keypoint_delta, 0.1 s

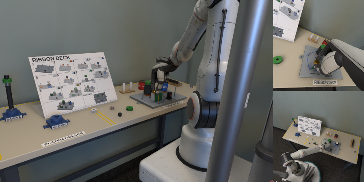R 126 363 1117, -13 99 5, -36 -9 93, 7, tips 20 46 176, 22 85 178, 10 64 89, -14 61 80, -31 60 72. Base. Camera 450, 2 32 95, 100 -5 0

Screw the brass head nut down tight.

R499499498497499510506500498t509545480i510452475m500500500r500500500l501500500 B500500500
